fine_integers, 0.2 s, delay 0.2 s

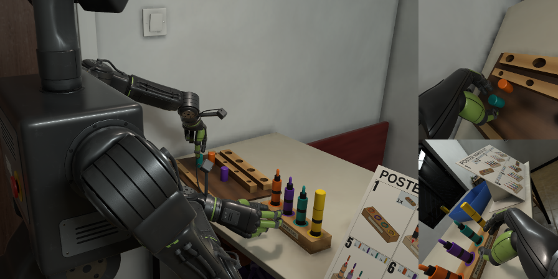R 505 35 844, 96 8 -28, 8 -100 0, 33, tips 15 23 124, 24 70 125, 6 71 125, -10 40 66, -22 39 59. L 577 502 824, 0 0 -100, -66 -75 0, 35, tips 15 -22 125, 24 -72 125, 6 -72 125, -10 -40 66, -21 -39 59. Base. Camera -148 -699 1405, 50 79 -36, 85 -53 2
50474,3480,84442,-24675,-951,-18581,3271,1502,2282,12381,2395,7012,12483,647,7095,12505,-966,3995,6601,-2174,3858,5948,57683,50180,82377,-29379,11043,-37,3493,1521,-2183,12458,2419,-7176,12531,612,-7177,12533,-1009,-4041,6598,-2137,-3851,5928,0,0,0

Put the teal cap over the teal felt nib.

50482,3503,84434,-24677,-955,-18580,3264,1491,2292,12382,2397,7076,12482,643,7120,12502,-968,4033,6544,-2159,3858,5951,57769,50219,80407,-29371,11053,-35,2338,1521,-2783,12458,2320,-6578,12533,611,-6582,12536,-1011,-4040,6606,-2064,-3866,5894,16,4,0
